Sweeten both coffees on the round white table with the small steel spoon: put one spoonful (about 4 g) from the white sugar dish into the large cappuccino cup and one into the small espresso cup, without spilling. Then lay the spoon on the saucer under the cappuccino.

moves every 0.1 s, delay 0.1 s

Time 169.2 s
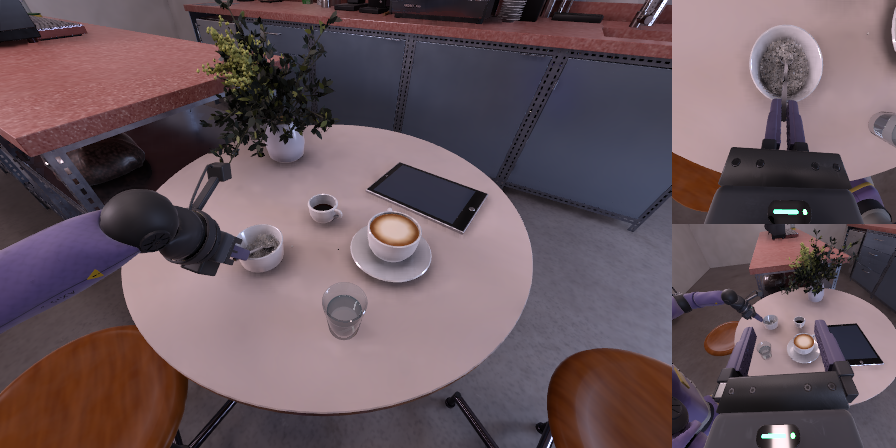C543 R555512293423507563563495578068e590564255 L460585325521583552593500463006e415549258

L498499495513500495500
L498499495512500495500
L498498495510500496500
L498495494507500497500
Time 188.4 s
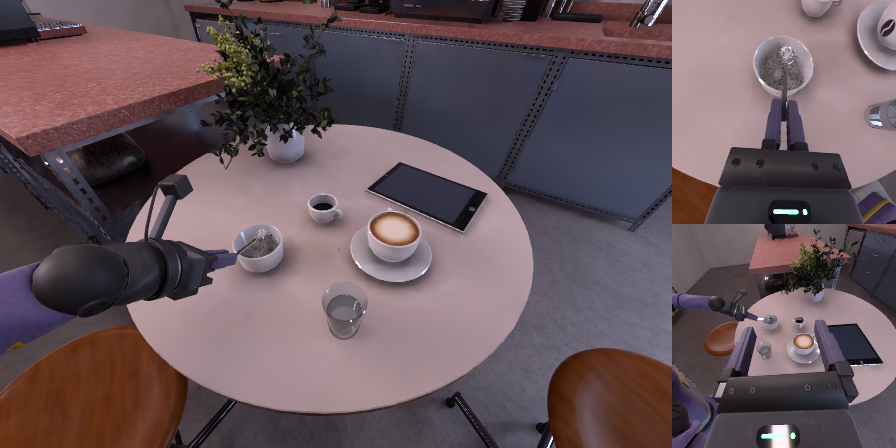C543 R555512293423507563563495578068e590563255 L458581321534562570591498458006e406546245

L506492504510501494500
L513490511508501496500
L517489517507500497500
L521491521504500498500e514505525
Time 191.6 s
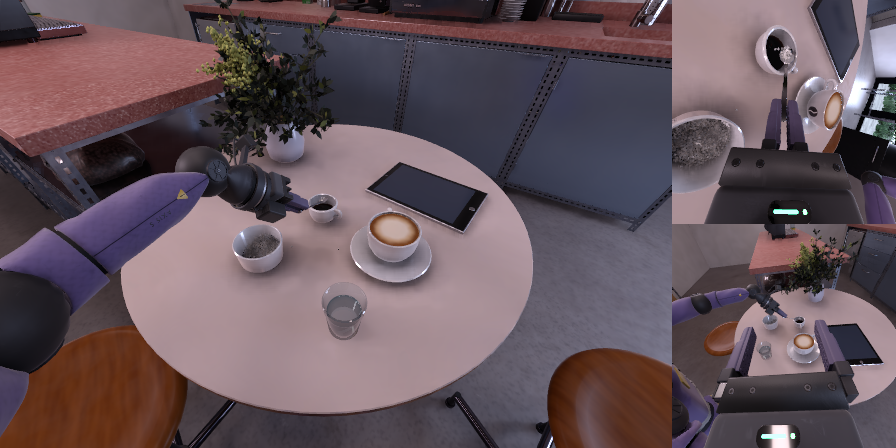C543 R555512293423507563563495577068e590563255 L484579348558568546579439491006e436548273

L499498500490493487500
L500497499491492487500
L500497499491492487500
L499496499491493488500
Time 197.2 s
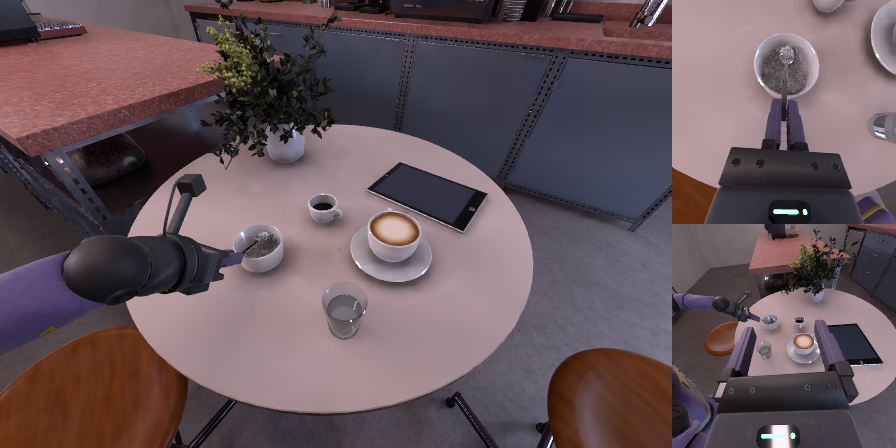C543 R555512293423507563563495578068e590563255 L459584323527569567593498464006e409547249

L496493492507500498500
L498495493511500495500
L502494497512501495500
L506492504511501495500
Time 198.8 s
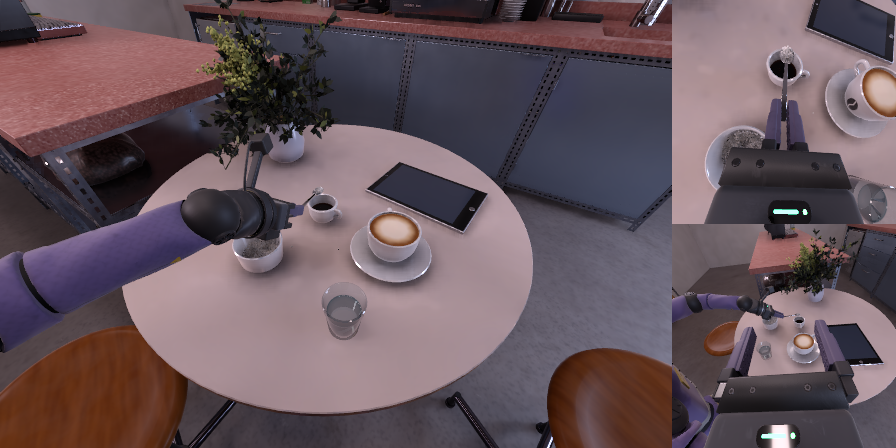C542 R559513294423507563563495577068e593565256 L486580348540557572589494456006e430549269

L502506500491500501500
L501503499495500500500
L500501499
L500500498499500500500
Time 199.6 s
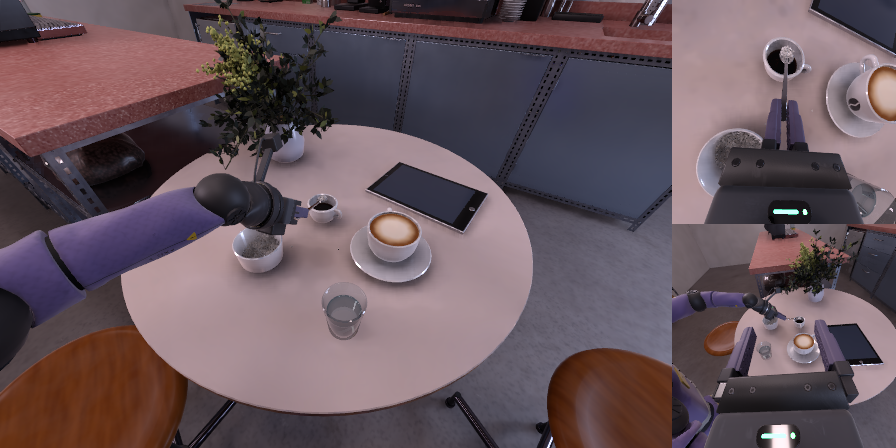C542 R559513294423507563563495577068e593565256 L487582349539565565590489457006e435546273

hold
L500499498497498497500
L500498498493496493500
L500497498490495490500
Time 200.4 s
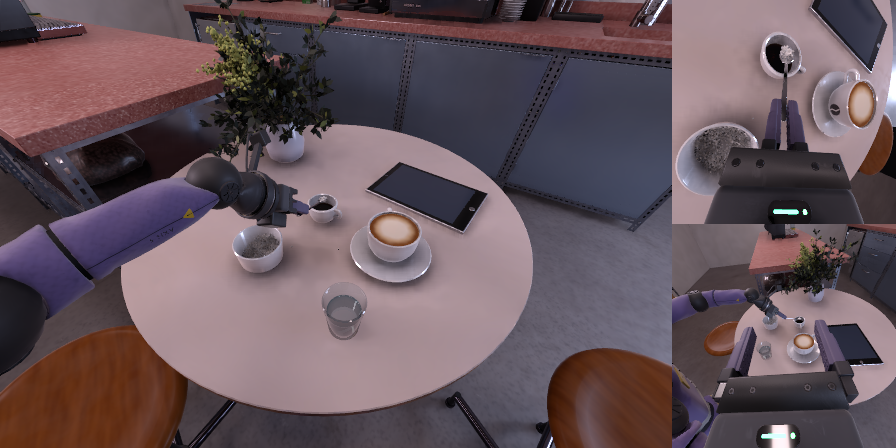C543 R555512293423507563563495577068e590563255 L484580348547569555588463471006e433546272

L499496499488494488500
L500497499488494487500
L500497499489493487500
L499497499489493487500
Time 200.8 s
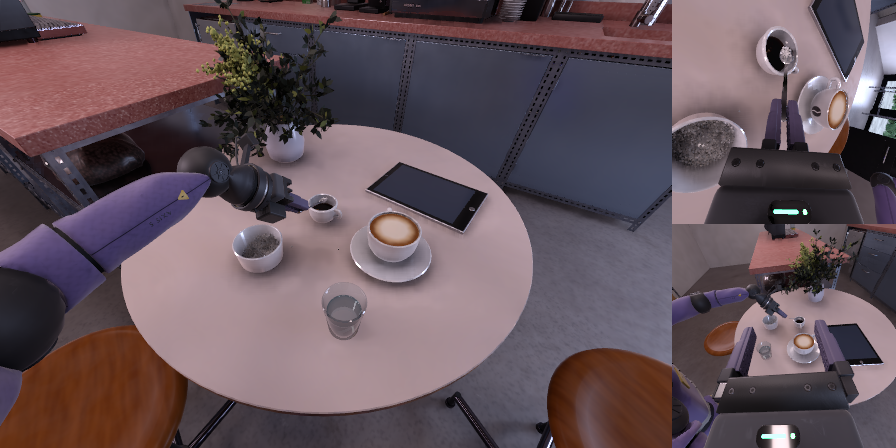C543 R555512293423507563563495577068e590563255 L484579348556568546581442488006e436547273

L499497499490493487500
L500498499490492487500
L499498500490491486500
L499497500490492486500
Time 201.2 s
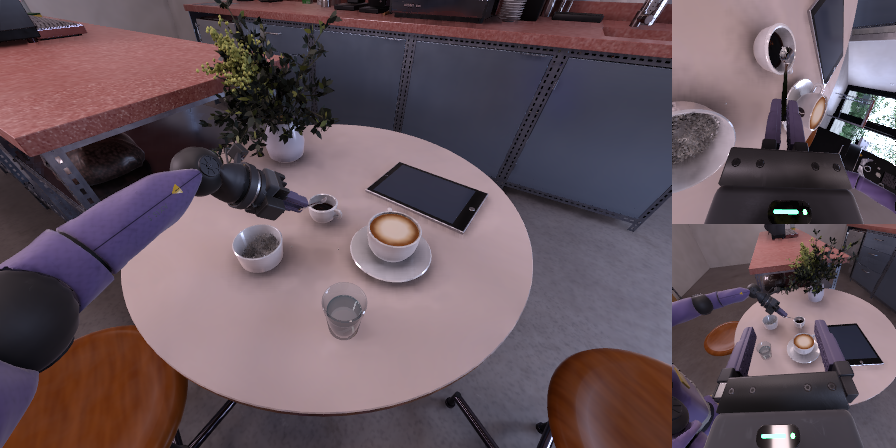C543 R555512293423507563563495577068e590563255 L484578349563564543570429505006e437548274

L499495499492494488500
L497488498498501494500
L495481497506508500500
L498482494510513503500
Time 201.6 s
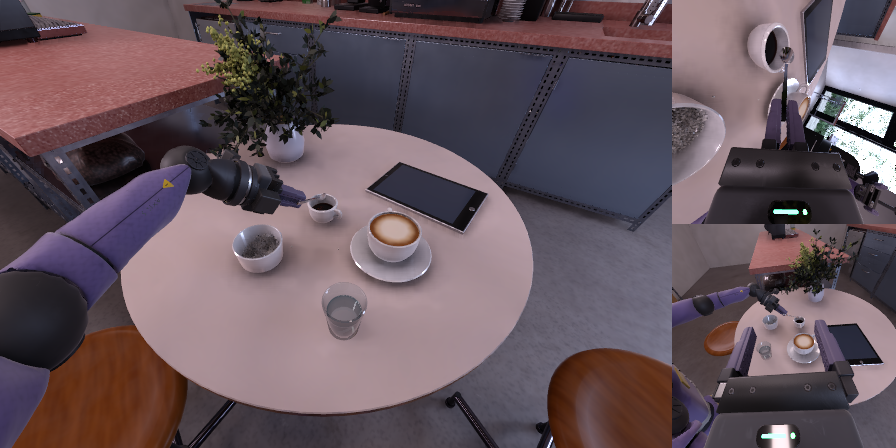C543 R555512293423507563563495577068e590563255 L483575349571558540557419515006e439549274

L501488490511514505500
L504495487511514505500
L506499485510515505500
L507501484510515505500
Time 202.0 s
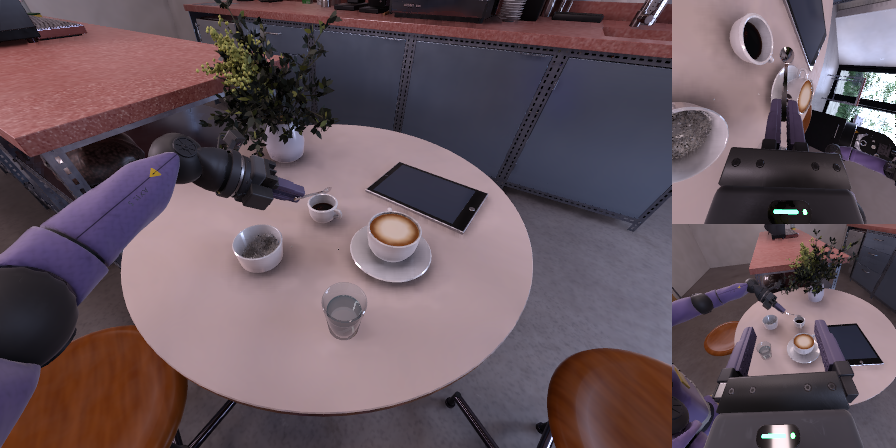C543 R555512293423507563563495578068e590564255 L484571346575557534563423489006e437547274

L508501484511514505500
L508501484511514505500
L508501485511515505500
L509500486511515505500
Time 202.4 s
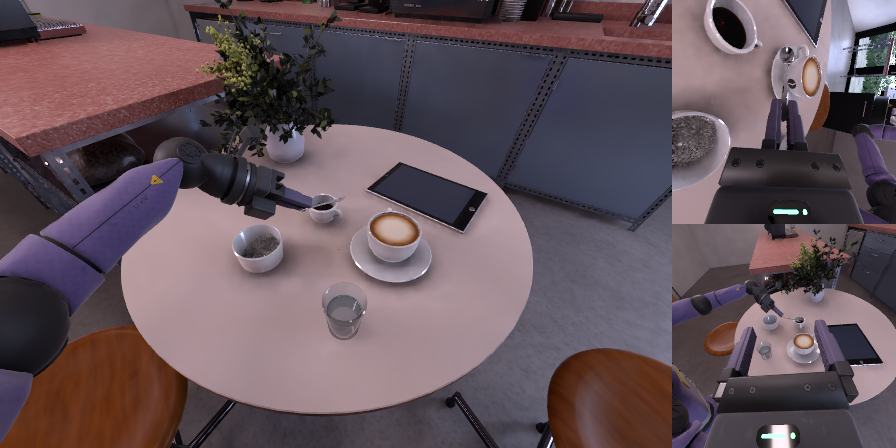C543 R555512293423507563563495578068e590564255 L488572340577558527564432463006e436549273

L509499486511515505500
L509499486510514505500
L509499487510514505500
L510499488511515505500
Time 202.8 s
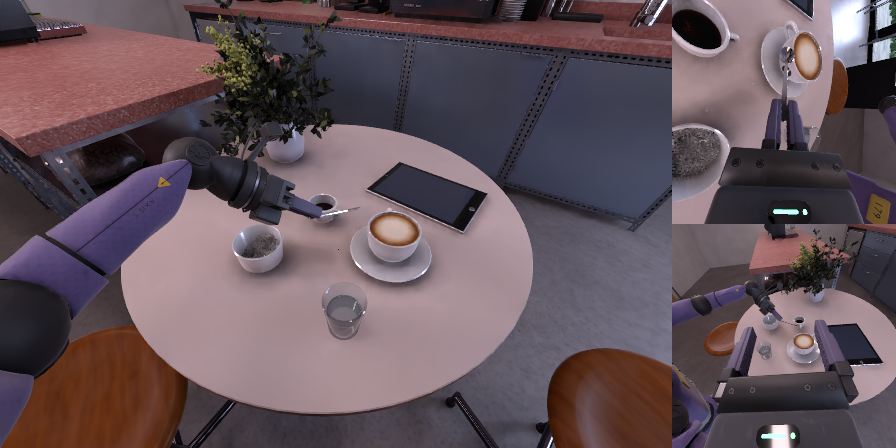C543 R555512293423507563563495578068e590563255 L492572335577560520559444442006e435549273

L510499488511515505500
L510498488511514505500
L511497487510514504500
L511497488510515504500
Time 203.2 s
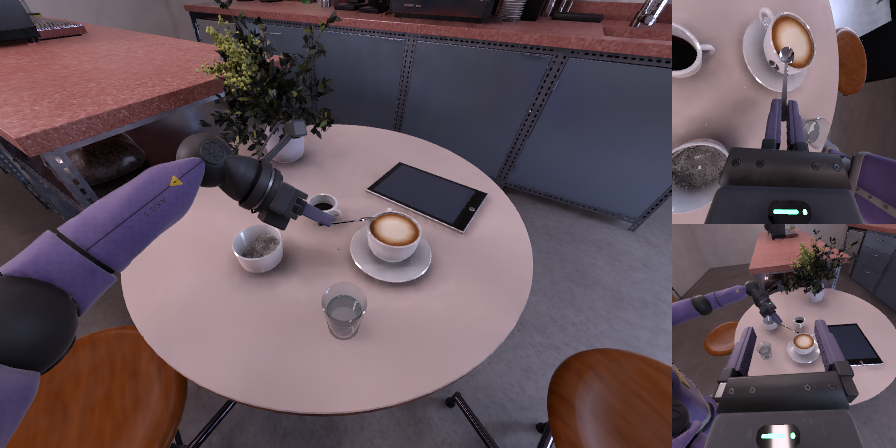C542 R559513294423507563563495577068e593565256 L500573332576564513547459422006e440550275

L512497489511515505500
L512497488511514505500
L512496488511514505500
L513496488511515505500
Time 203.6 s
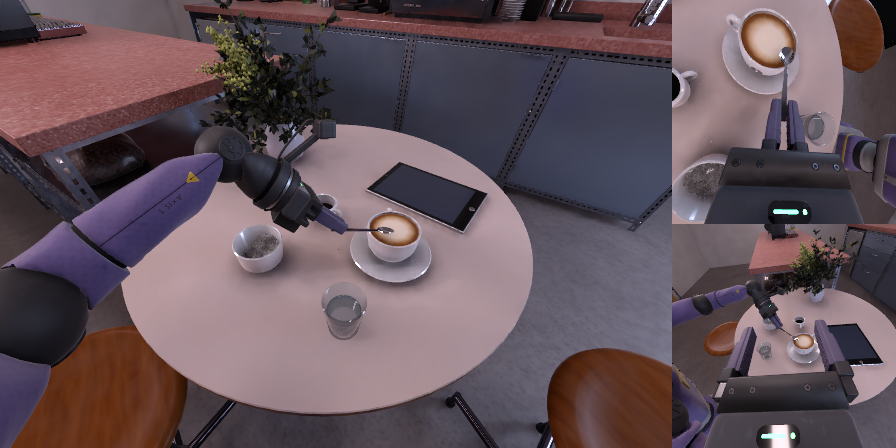C542 R558513294423507563563495577068e593565256 L506572327573568506528478407006e442549276

L514499489510514504500
L512508490510513500500
L509518491510511495500
L504529495507507490500
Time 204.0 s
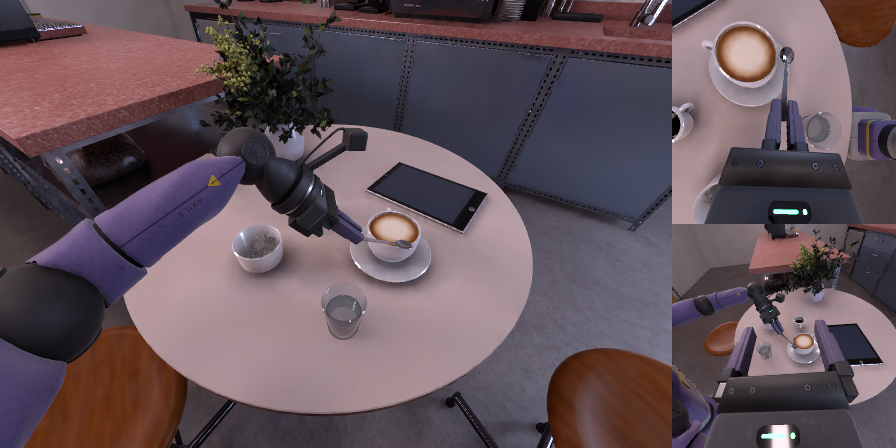C542 R558513294423507563563495577068e593565256 L512574323572570502508495400006e445549277

L499534498503503487500
L498529499501501489500
L498518500500500493500
L499508499
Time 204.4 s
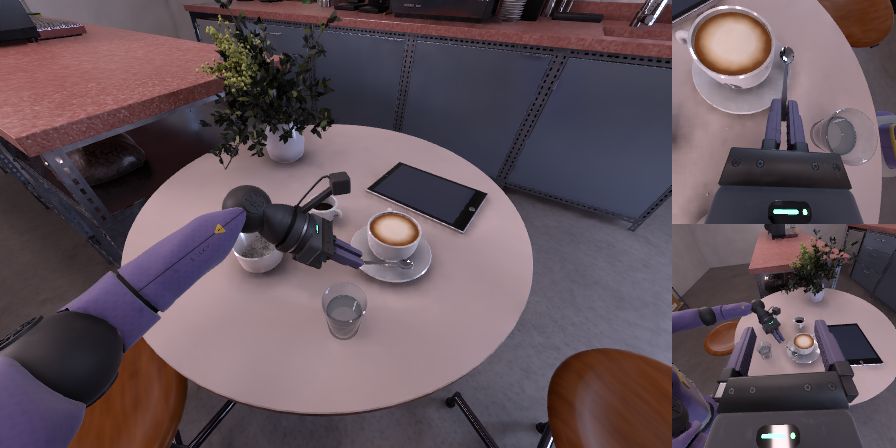C543 R555512293423507563563495577068e590563255 L509586322582557502503498400006e442560272

hold
hold
hold
L499503501500500498500
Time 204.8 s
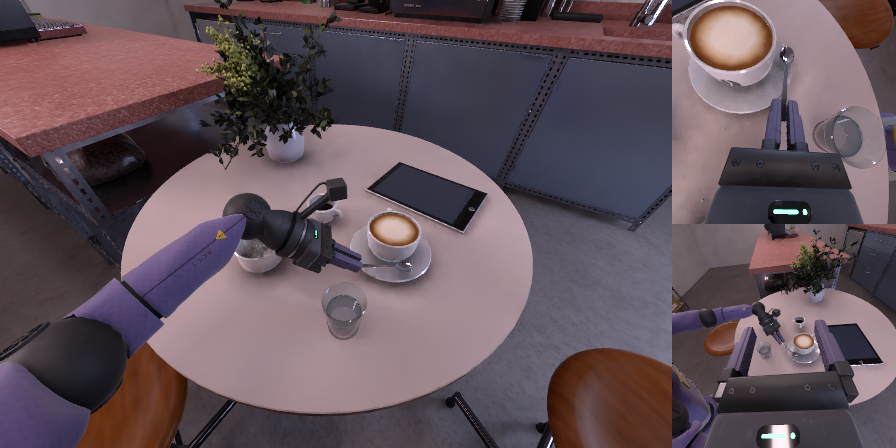C542 R558513294423507563563495577068e593565256 L512588323583556501503498400006e445562273

L499507503499499496500
L499511505499499495500
L499512505499500495500
L499510504499500496500
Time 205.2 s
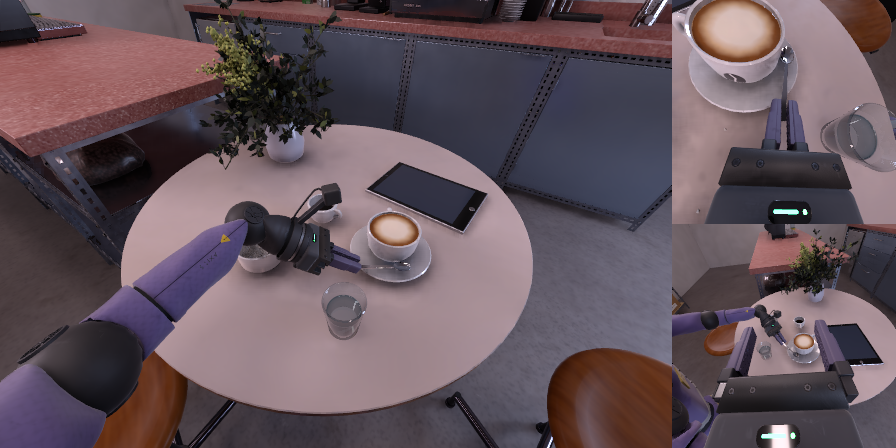C542 R558513294423507563563495577068e593565256 L512592325586551501503496400006e448564273

L499507502500499497511
L500503500
hold
L499499498
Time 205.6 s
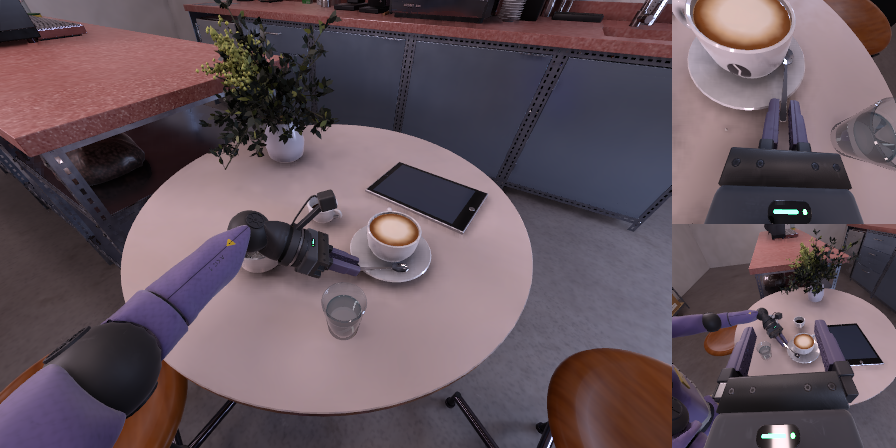C542 R558513294423507563563495577068e593565256 L512595327588547501504496400010e452565273

hold
hold
hold
L497494497
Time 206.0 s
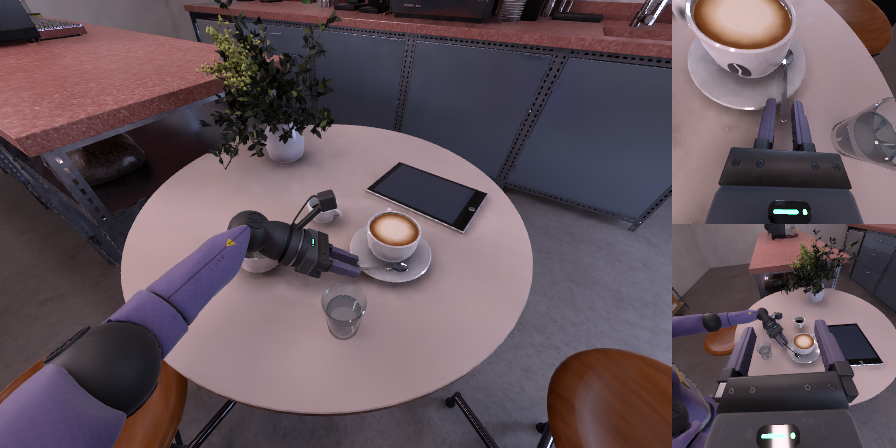C542 R558513294423507563563495577068e593565256 L512595327588548501504496400017e452565273

L495489497
L492481498
L490473498501501500525
L490467498501501501500
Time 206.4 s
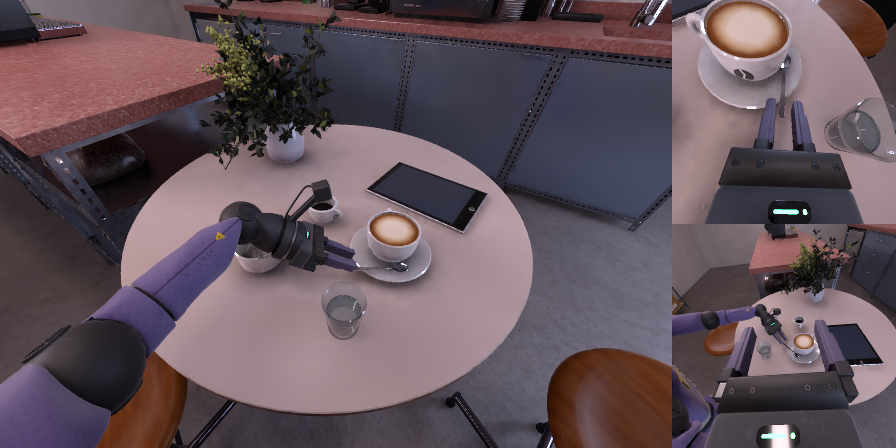C542 R558513294423507563563495577068e593565256 L510589327588548502504496400017e449564273

L491463498502500501540
L491462498502500501536
L492464498502501501528
L494473498
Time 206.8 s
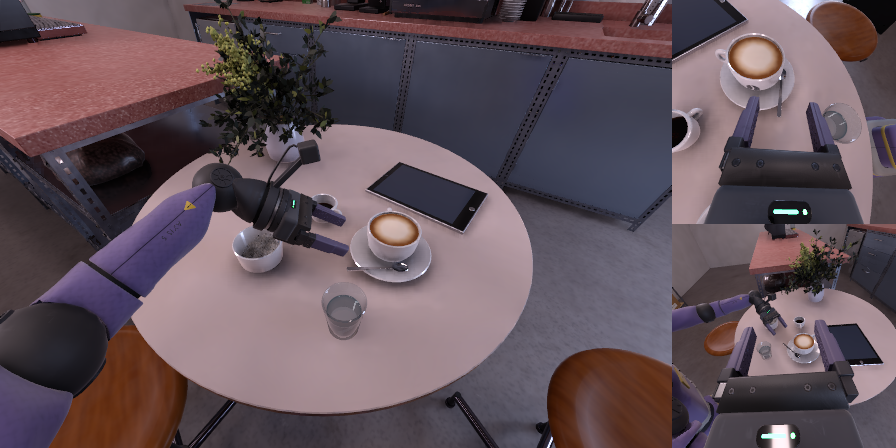C542 R558513294423507563563495577068e593565256 L506574327587550502503499400062e443558273

L496484498501500500500
L498492498
hold
hold
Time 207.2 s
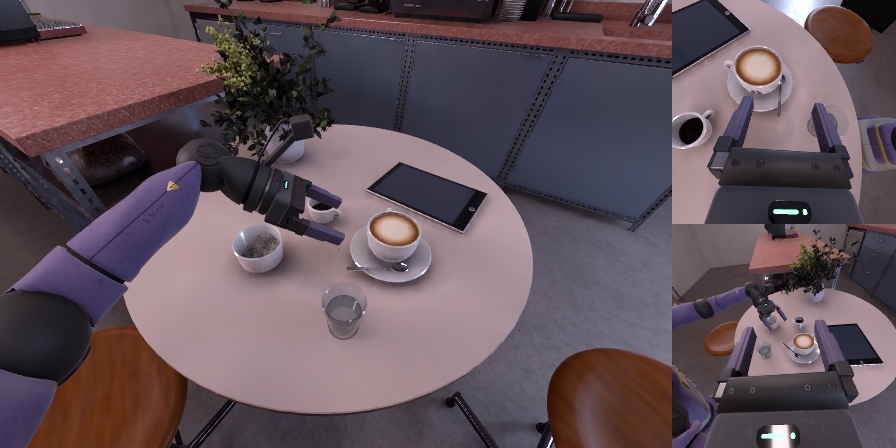C542 R558513294423507563563495577068e593565256 L505568327587550503503500400068e441554274

hold
hold
hold
hold
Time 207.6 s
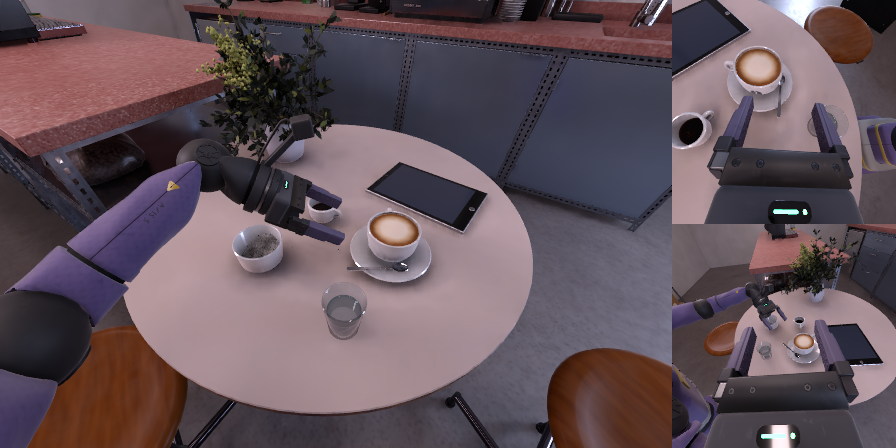C542 R558513294423507563563495577068e593565256 L505568327587550503503500400068e441554274

hold
hold
hold
hold
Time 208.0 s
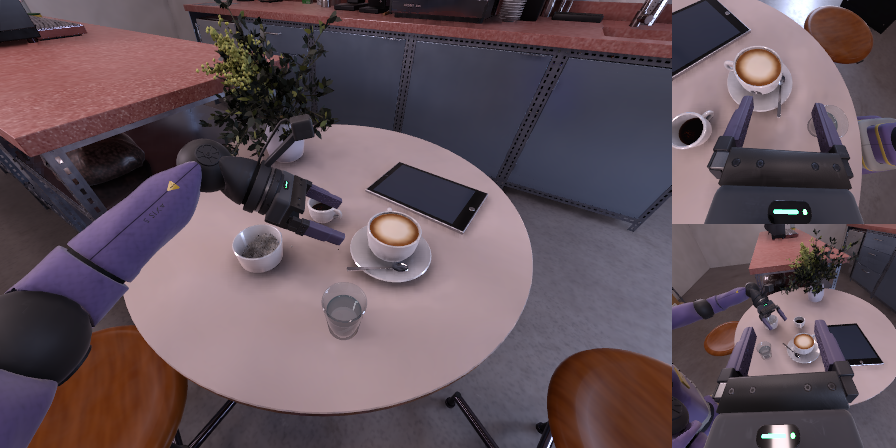C542 R558513294423507563563495577068e593565256 L505568327587550503503500400068e441554274

hold
hold
hold
hold
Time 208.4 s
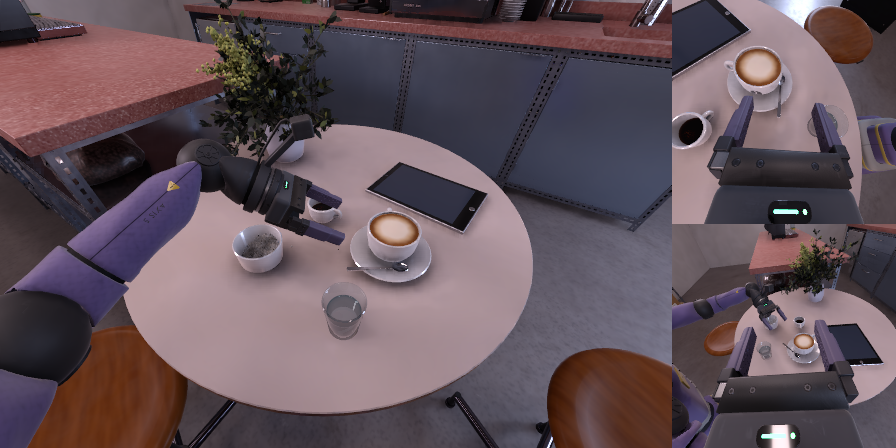C542 R558513294423507563563495577068e593565256 L505568327587550503503500400068e441554274

hold
hold
hold
hold
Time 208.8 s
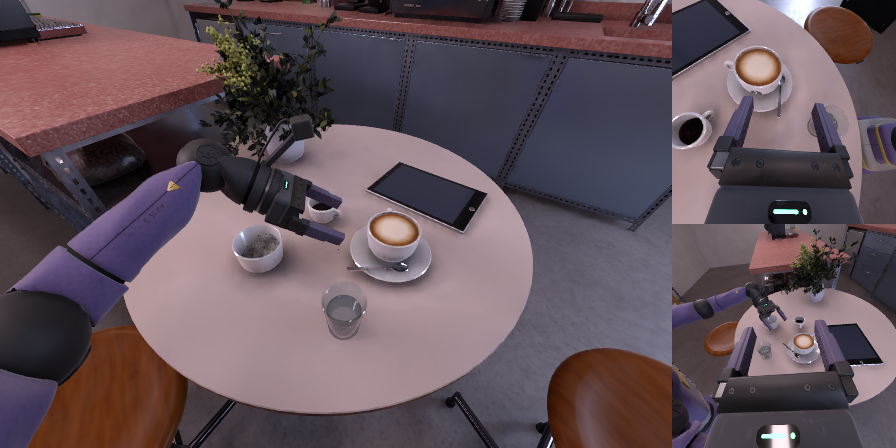C542 R558513294423507563563495577068e593565256 L505568327587550503503500400068e441554274

done
